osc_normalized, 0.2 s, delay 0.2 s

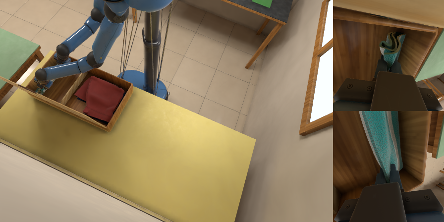R 525 69 92, 35 -22 -91, 77 -49 41, 11. L 633 237 92, 34 -22 -91, 77 -49 41, 12. Base. Camera 35 1032 1403, -14 -37 -92, -98 15 9

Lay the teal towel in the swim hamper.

[-0.047, 0.028, -0.059, 0.018, 0.030, 0.003, 0.84, -0.044, 0.029, -0.060, 0.001, 0.015, 0.007, 0.85, 0.000, 0.000, 0.000]
